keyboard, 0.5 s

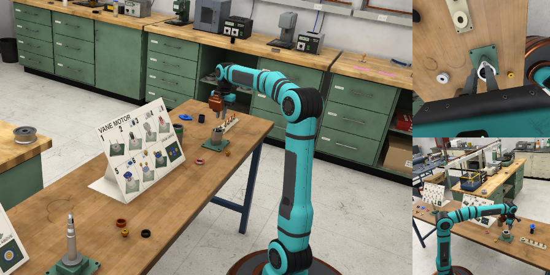R 155 785 1848, 0 100 0, 90 0 -43, 18. Camera 924, 5 44 90, 99 -11 0

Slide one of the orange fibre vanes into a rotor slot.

> d28 f24 w105
